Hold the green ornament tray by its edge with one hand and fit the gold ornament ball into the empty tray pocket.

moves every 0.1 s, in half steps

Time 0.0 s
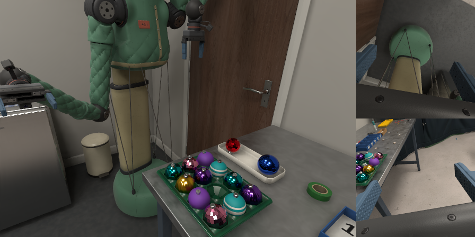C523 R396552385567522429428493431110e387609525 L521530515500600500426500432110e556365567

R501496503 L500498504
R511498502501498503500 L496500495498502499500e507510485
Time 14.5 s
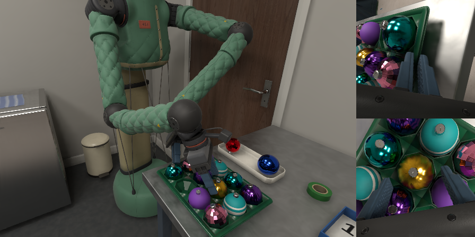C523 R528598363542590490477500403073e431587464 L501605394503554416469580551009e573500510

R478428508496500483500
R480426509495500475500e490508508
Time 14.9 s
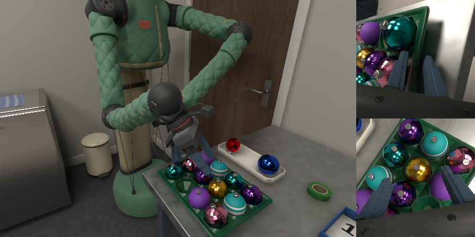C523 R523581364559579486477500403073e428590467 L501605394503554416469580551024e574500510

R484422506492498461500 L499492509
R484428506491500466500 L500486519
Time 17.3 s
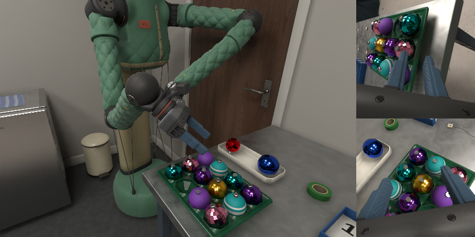C523 R520567365577562482478500403073e428594474 L500588415503555416469580551024e586486518

done
